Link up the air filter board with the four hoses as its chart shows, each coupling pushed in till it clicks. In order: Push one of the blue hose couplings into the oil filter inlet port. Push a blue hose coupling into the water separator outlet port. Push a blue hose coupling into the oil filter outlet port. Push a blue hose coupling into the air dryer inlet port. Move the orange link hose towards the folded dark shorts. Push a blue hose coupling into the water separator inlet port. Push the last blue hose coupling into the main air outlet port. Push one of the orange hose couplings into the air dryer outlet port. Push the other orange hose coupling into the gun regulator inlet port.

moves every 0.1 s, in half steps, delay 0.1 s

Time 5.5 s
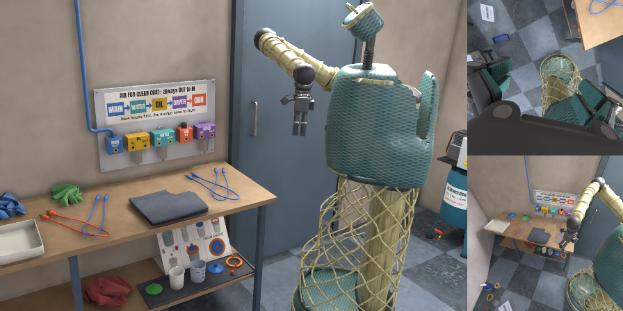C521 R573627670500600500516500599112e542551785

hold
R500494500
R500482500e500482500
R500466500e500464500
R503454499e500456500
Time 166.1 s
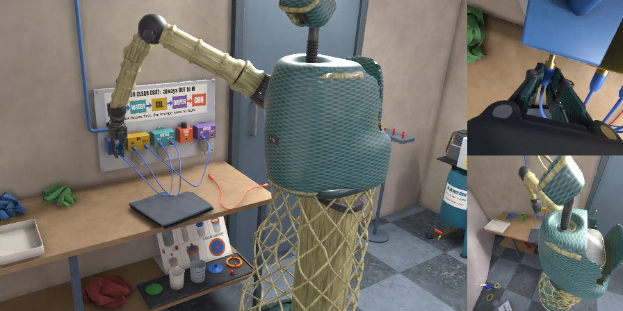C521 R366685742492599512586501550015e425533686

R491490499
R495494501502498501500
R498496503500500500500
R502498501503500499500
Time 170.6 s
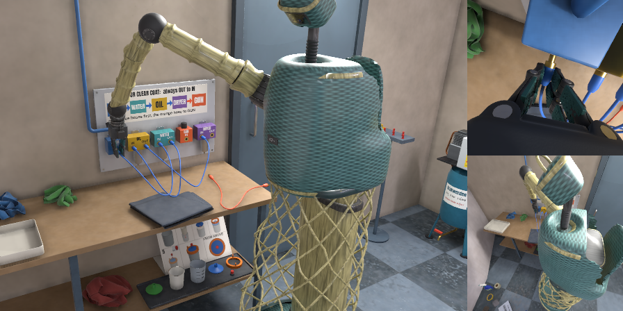C521 R366685743494599510584500554015e425533689

R506500509500504500500
R503502507499506502500
R500502504499506502500
R497500505499504502500
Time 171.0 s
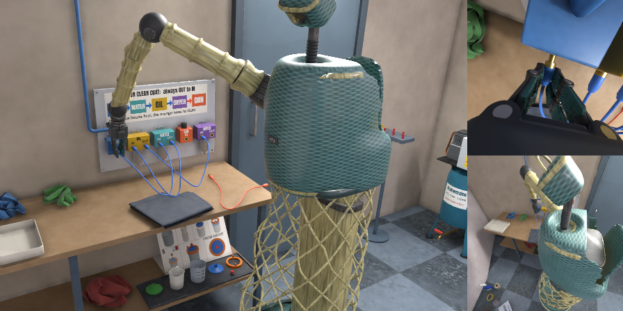C521 R366685743492599510585501553015e425532690

R496500502499502502500
R495500504499502502500
R496500502
hold
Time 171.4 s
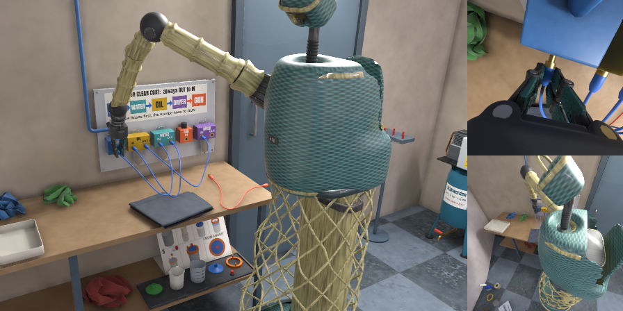C521 R366684743492599509586503552015e426532691

hold
R498500503
R498502503
R500504504
hold
R499506502
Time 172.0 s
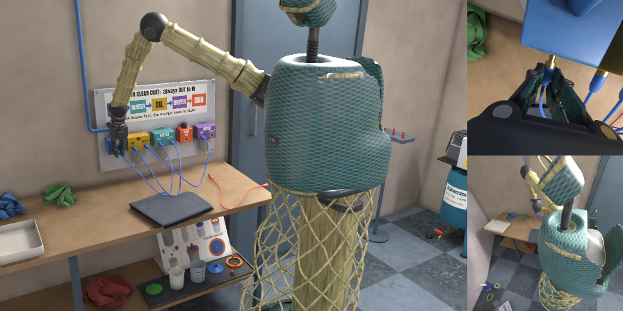C521 R366685743491599509586503552015e425532691

R498510503
hold
R501510503
R499512502
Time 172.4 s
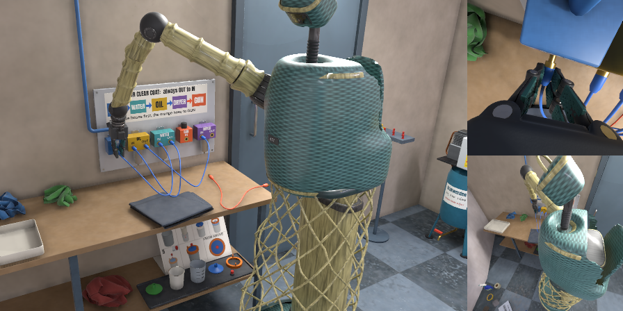C521 R366685743491599510586503552015e425532691

R496514502
hold
R498508503
R498504503
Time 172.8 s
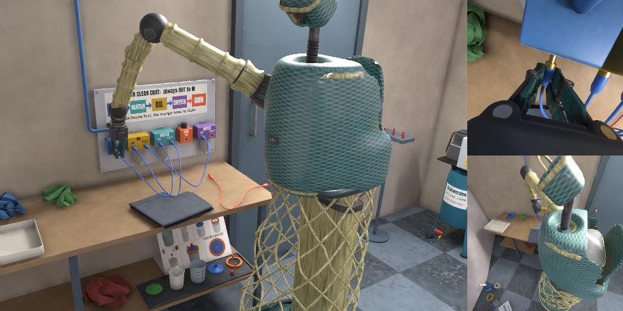C521 R366686743491599510586503552015e425533691

R498502503
R500498504
hold
R500496504501500498500
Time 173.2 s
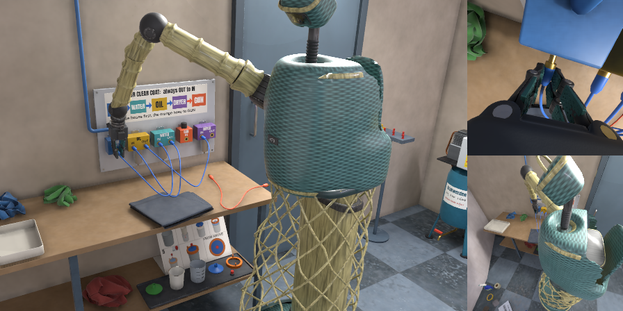C521 R366686743492599509585503552015e425533691

hold
hold
R499498502
R496500502
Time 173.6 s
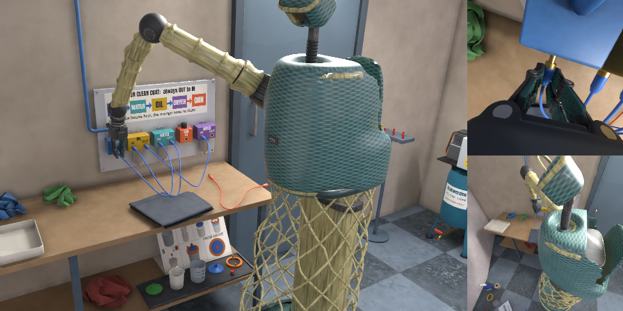C521 R366685743493599509585502552015e425533691

hold
R495500501
R493500500
R491500499
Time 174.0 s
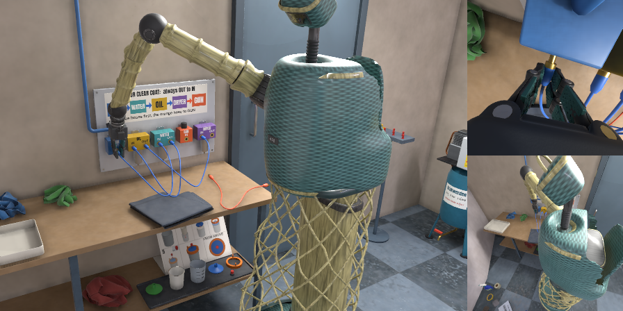C521 R366686743493599509586502551015e425533690

R489502498
R488500497
R486500496
hold
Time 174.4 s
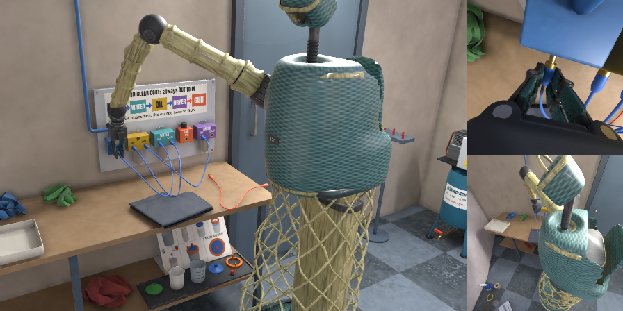C521 R366686742493599510586501550015e425534689

R488500500
R493498500503494499500
R498498503504494498500
R500498504502496497500
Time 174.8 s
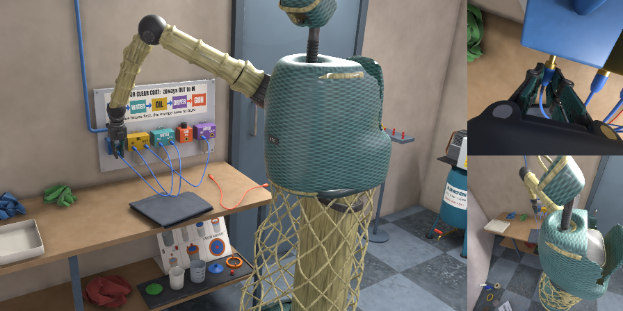C521 R366686743494599510586500551015e424535688

R502498504501496498500
R502498504
R502498504
hold
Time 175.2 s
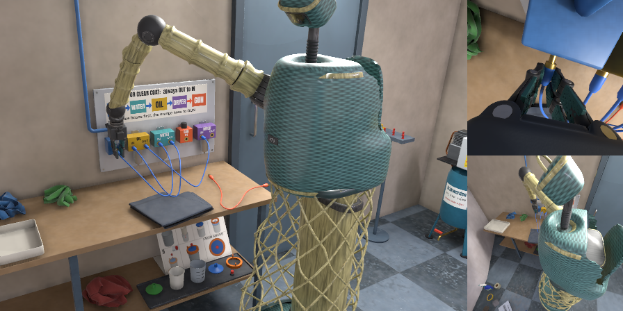C521 R366686743495599511585498553015e424535687

hold
R500498504503502502500
R500500504506504506500
R498500508506504506500
R497500512504502505500
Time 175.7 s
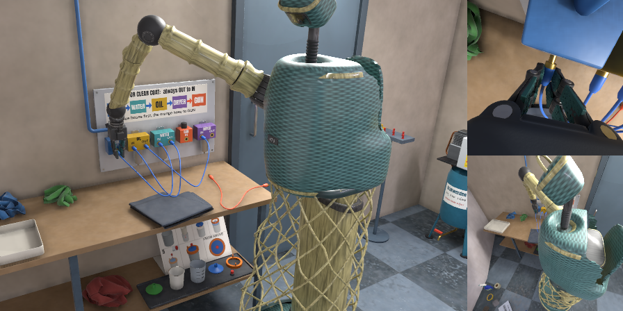C521 R366686743495599512585498552015e424535686

R494498517
R492498521
R490498524
R488500528
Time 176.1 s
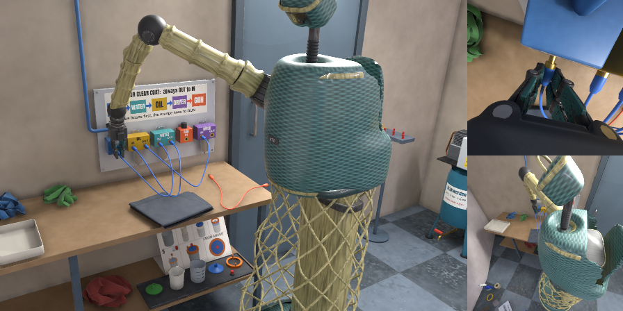C521 R366686743493599512586500552015e424535687

R485500533
R483500536
R497504505500500500500 B500500500
hold
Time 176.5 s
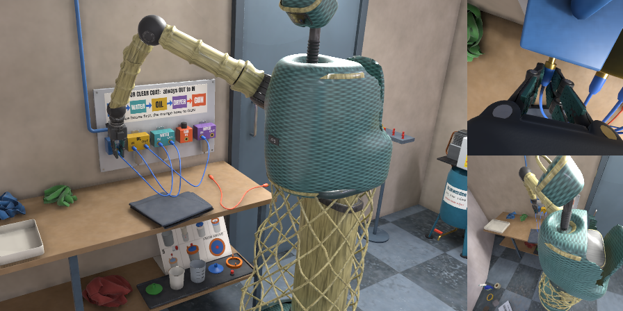C521 R366686743494599511586500552015e424535689

hold
hold
R500506504
hold
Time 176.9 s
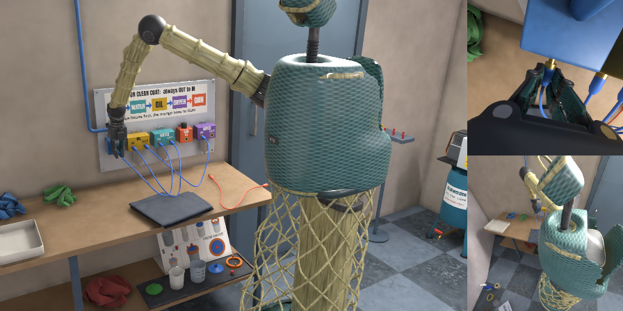C521 R365685743494599511586500552015e424535689

R499506502
R500506500
R503506495
R505506496
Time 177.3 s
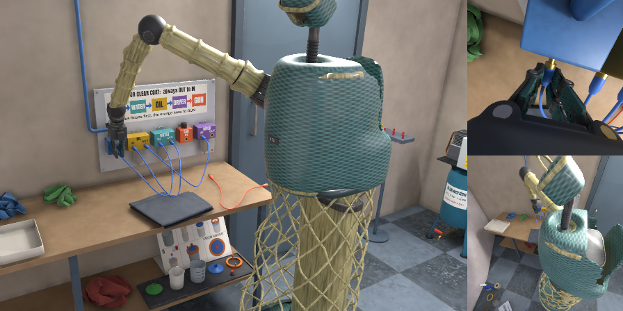C521 R365685743494599511586500552015e424534688

hold
hold
R502502501
R497500505
R494500510
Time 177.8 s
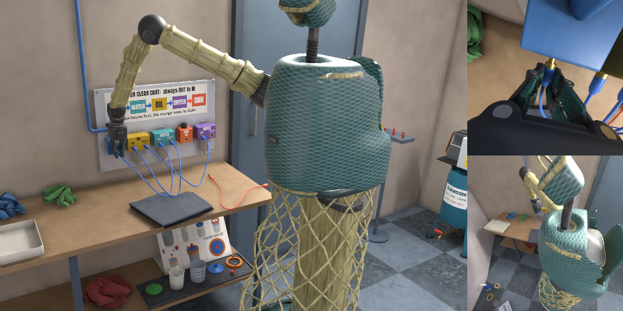C521 R366686743493599512586500552015e424534688

R492500514
R491500515
R489500519
R486502522
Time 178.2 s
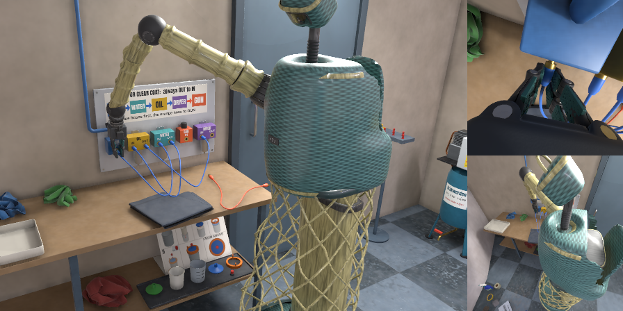C521 R365685744494599510586499551015e424535689

R484502526
R482502529
R481502531
R481502531
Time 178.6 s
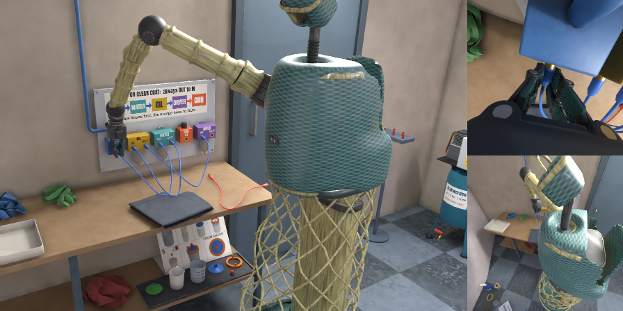C521 R365685744495599509586499552015e424536690

hold
R491504518
R494504510
R499504502
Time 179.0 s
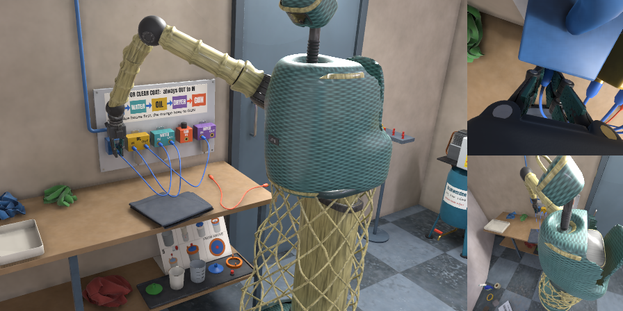C521 R364685745495599509586499552015e424536691

R503502495
R505502496
hold
R503502495
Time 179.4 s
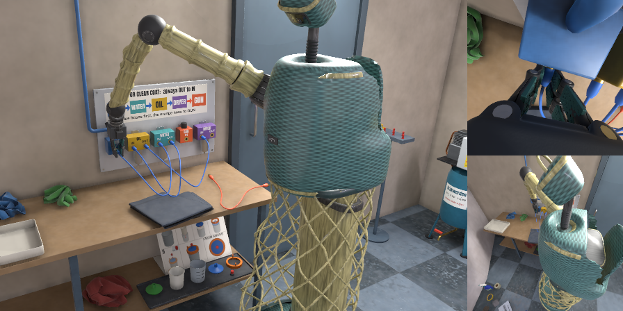C521 R364685745494599511586500552015e424535689

R504502493
R504502493500500500540
R503500495498500499540
R502498497498500499540
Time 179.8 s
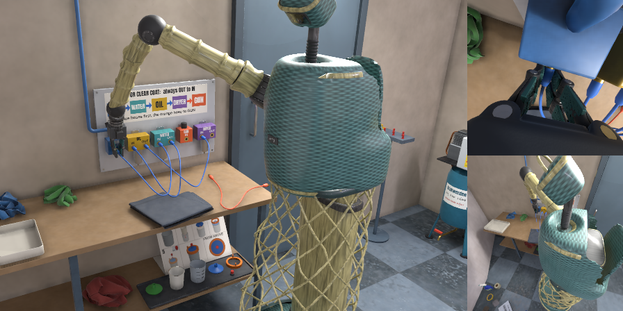C521 R365685745494599511586500552020e424535689

R501490498500500500531
R504482498
R509468489
R516458477
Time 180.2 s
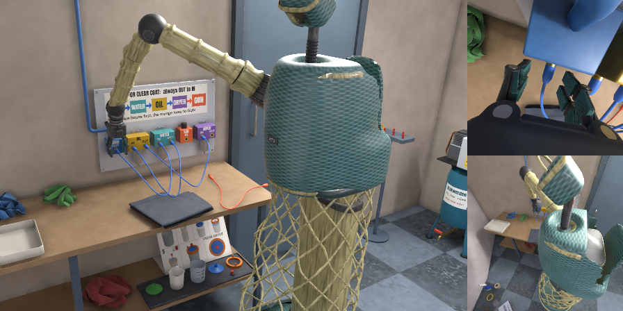C521 R364684744494599511585500552060e425533688

R525458459
R532468444
R536478437
R536486437
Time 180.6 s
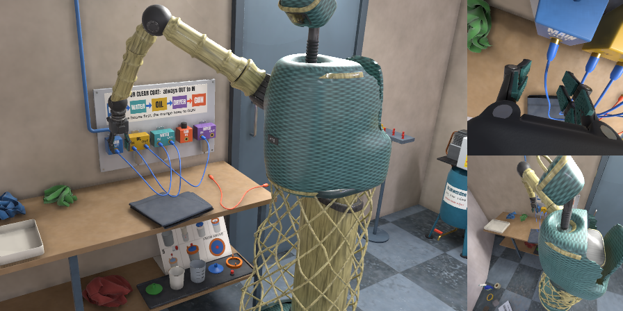C521 R371675735494599511585500552060e430525682

R527492451
R519496469
R509498485
hold
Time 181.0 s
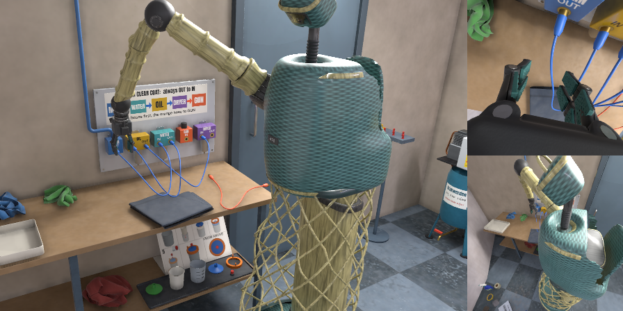C521 R376674726494599511586500552060e434520675

hold
hold
hold
B497500500
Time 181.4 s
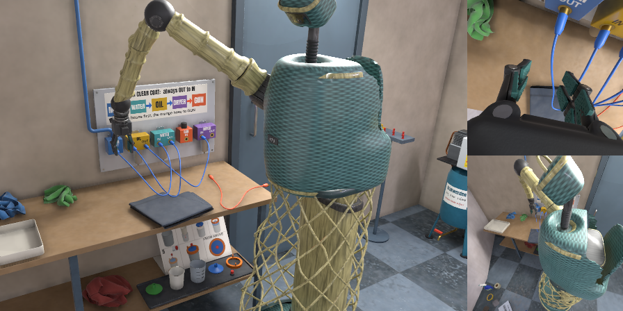C521 R376674726494599511586500552060e434520675

B492500500
B486500500
B480500500
B474500500
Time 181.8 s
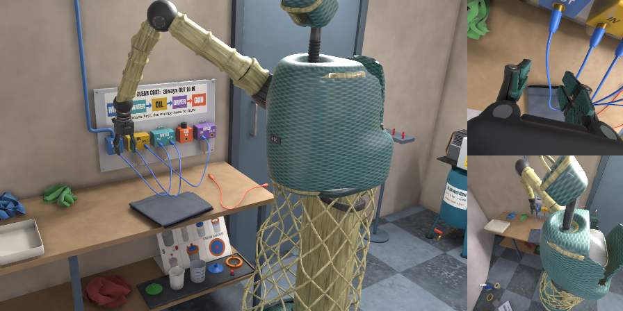C521 R378674727494599511585499552060e437520676

B468500500
B463500500
B458500500
B453500500
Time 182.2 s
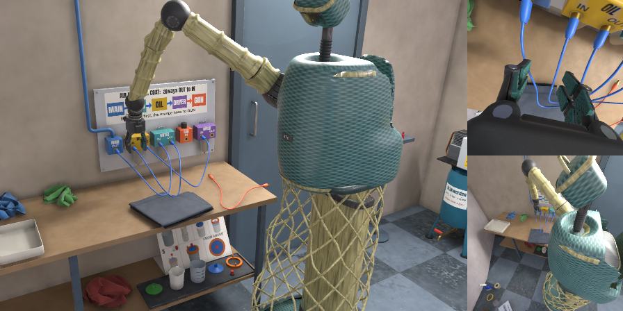C521 R392674736494599511585499552060e448520684

B448500500
B444500500
B440500500
B437500500
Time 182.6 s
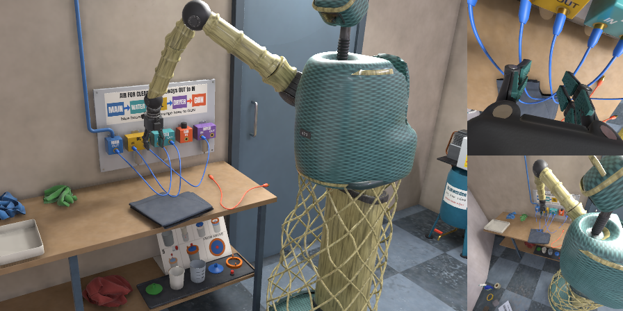C521 R412674748494599511585499552060e467520695

B434500501
B432500501
B430500500
B428500500
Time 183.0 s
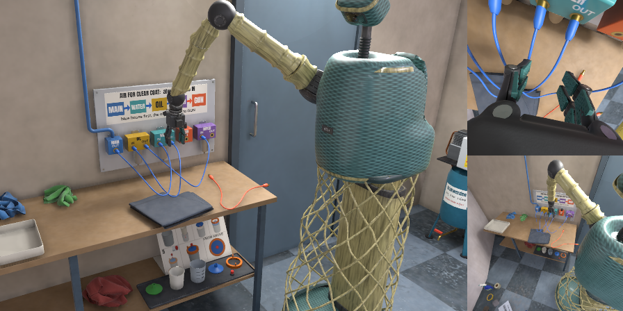C521 R433674761494599511585499552060e491520710

B427500500
B426500500
B426500500
B427500501
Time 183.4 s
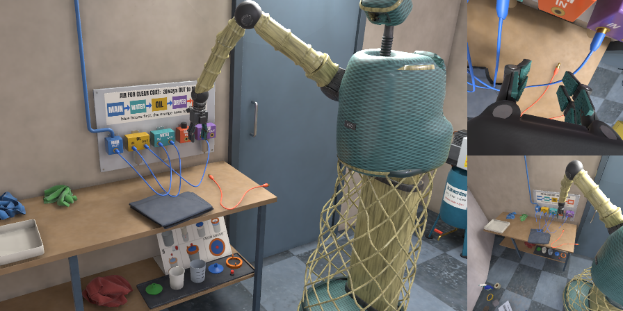C521 R460674778494599511585500552060e518520727

B428500501
B430500500
B432500500
B434500500
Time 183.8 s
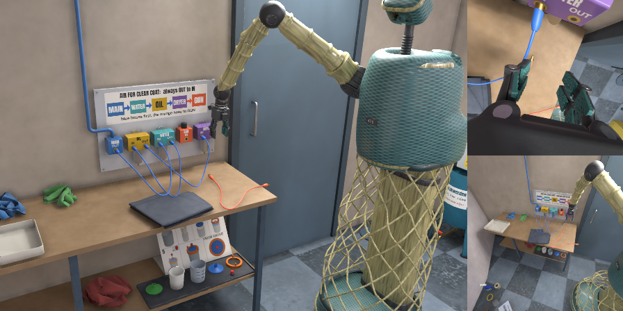C521 R490674797494599511585500552060e545520744

B436500500
B440500500
B444500500
B448500500
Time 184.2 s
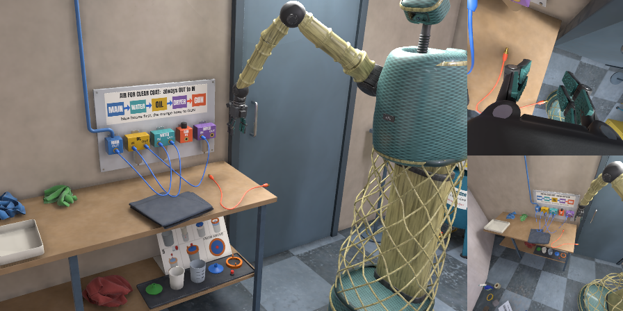C521 R510674810494599511585500552060e568520759

B452500501
B457500501
B462500500
B468500500
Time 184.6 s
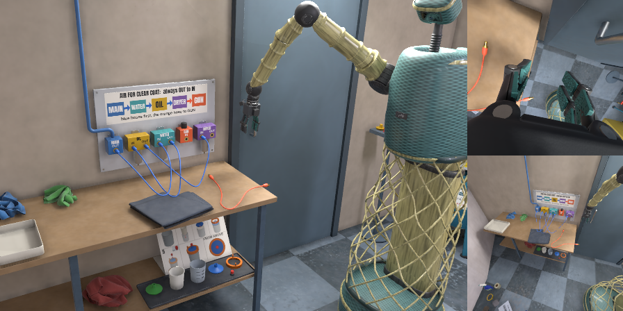C521 R528674821494599511585500552060e586520770

B473500500
B479500500
B485500500
B491500500
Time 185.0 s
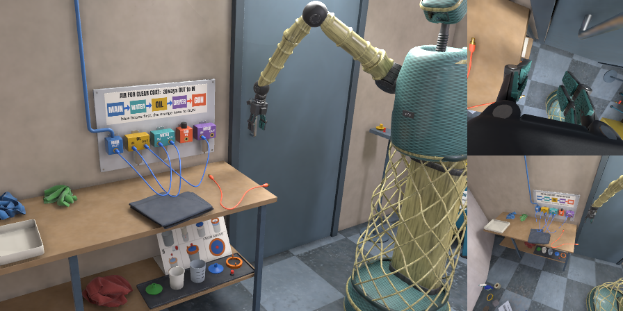C521 R539674828494599511585500552060e596520777

hold
hold
R499502497
R503504488498506499500
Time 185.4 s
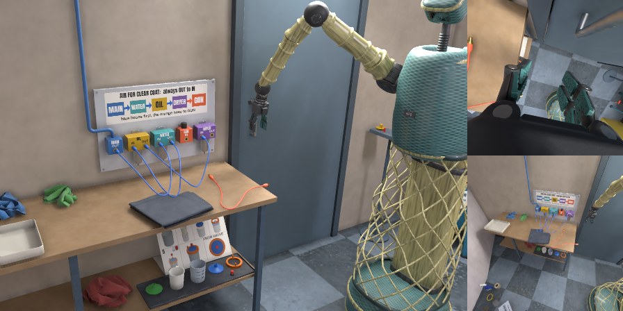C521 R540674828494599511585500552060e598520778

R506508475498512499500
R510520452497524498500
R512532430492534498500
R514540412489542498500
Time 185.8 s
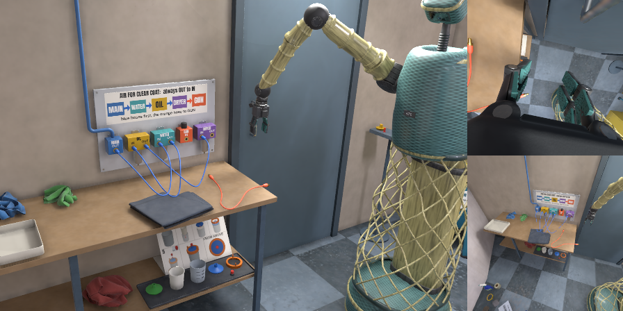C521 R542677821497600509592500540060e598522773

R515546402488550497500
R517548395487554499500
R516548393487554499500
R518550394486552501500
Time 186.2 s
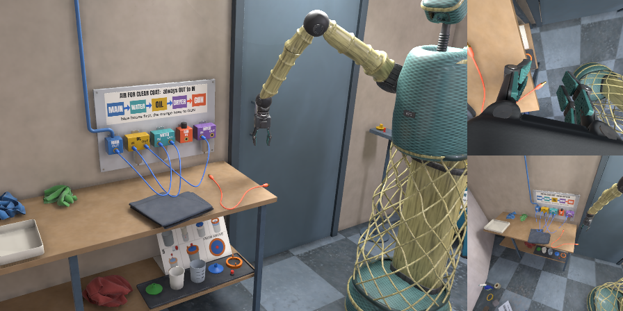C521 R545688799500600500600500504060e596529760

R516552397486552503500e496524472
R516562409486554503500e488528488
R513568421487552506500e479532511
R509570440489546507500e472532534
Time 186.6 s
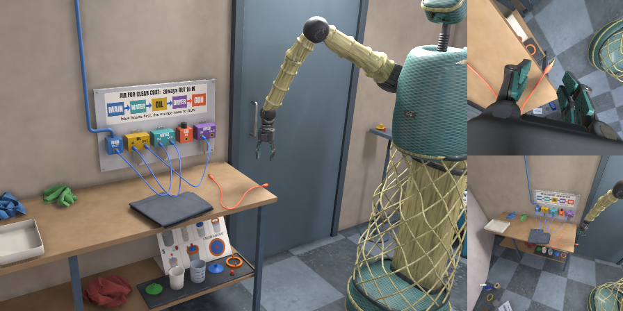C521 R548698780498600492595500469060e595535753

R506566459491538506500e469532551
R504550474492528505500e473524556
R502532485495516504500e480516549
R501512494497508501500e489504533
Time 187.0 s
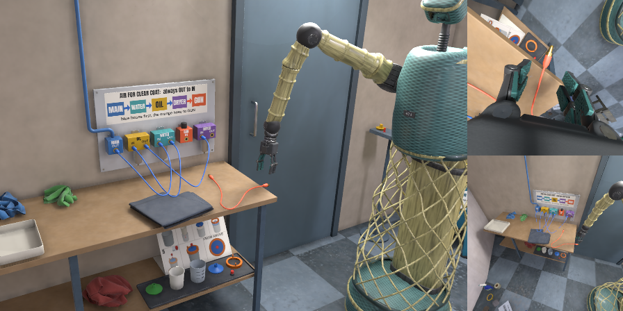C521 R550712770491599487582500442060e589542760

R501502498e496500514
Re500500504
Re499500502
Re500498500
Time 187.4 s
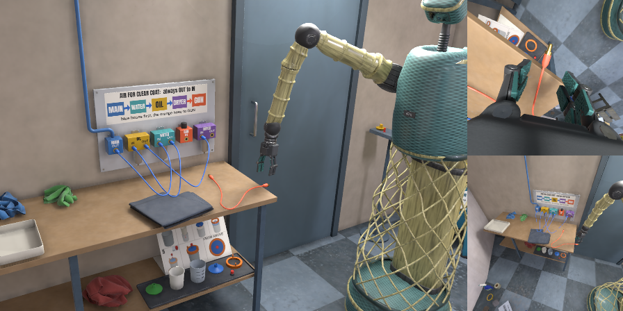C521 R550714769491599486580499440060e588543764

hold
R500500500499500502474
R500508500498500503500e492502533
R500518500495500504500e485512556
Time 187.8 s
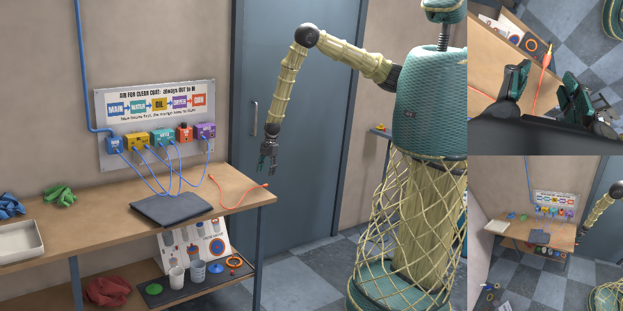C521 R550714769490598486580500439056e588543765

R499534497491500506500e478526575
R497546498490500508500e477542542
R495548497492500509500e483548494
R495542492494502506500e488546469
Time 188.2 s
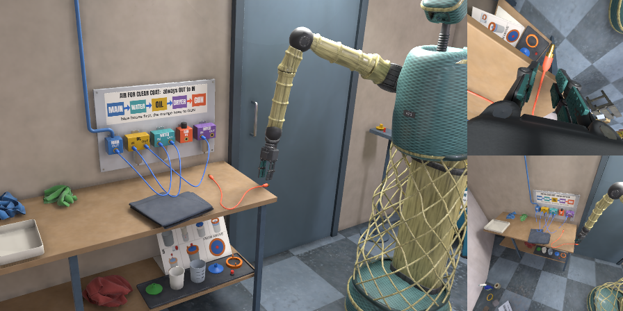C521 R549723769485597480580500440034e583549776

R498536492e492540471
R497528493499500502500e493532481
R497520498e495522490
R498514499e497514493
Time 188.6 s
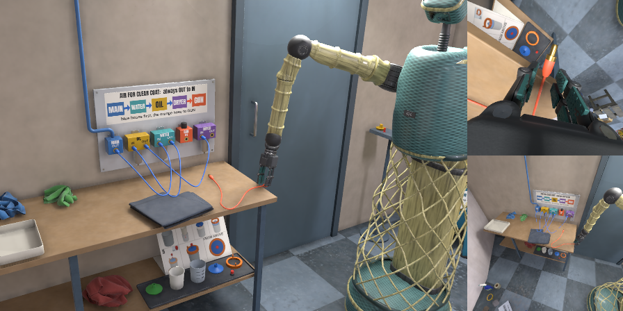C521 R548730767483596478579500439034e581557771

R499506497e499506497
hold
hold
hold
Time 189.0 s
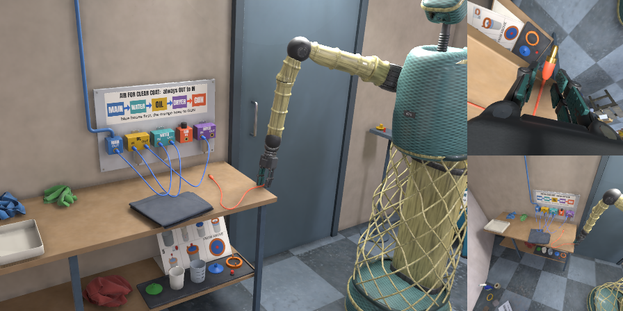C521 R548731767483596478579500439034e581559771

hold
hold
R503500499501500503496
R504502500501502505500
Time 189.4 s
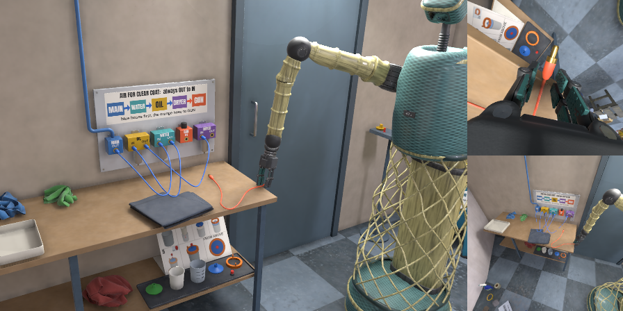C521 R548731767483596478579501439034e581559771

R506506501504502509500
R508508502504504512500
R507508504503504511500
R507508504503502507500
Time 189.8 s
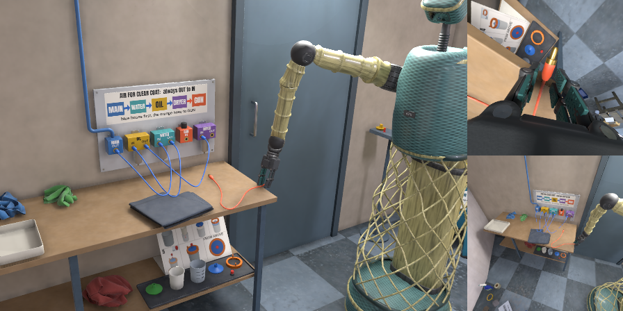C521 R548732767474595480577508437030e584562756

hold
hold
hold
hold
R502502501499502502500
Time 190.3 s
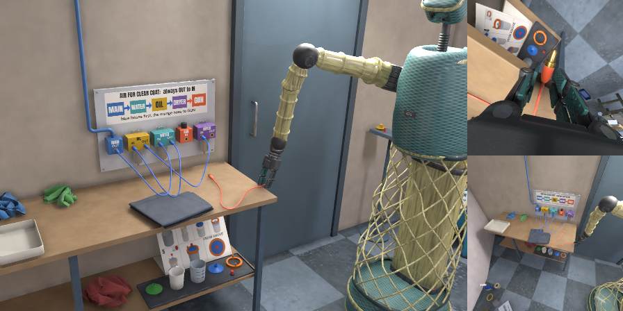C521 R549732768472594481577511437030e585564750

R502502501500502504500
R503504499502502508500
R503504499503504511500
R503506502502504508500
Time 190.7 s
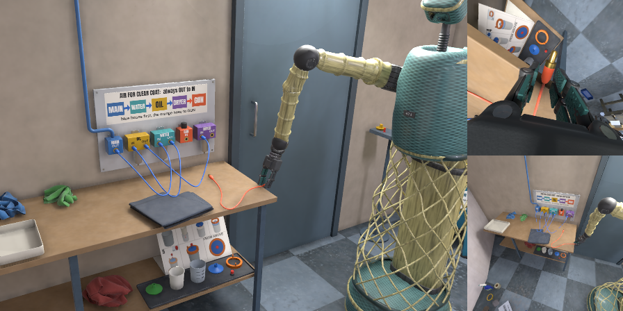C521 R549733768468593481576513436030e587566745

R502506504502504504500
R501504503503502502500
hold
hold
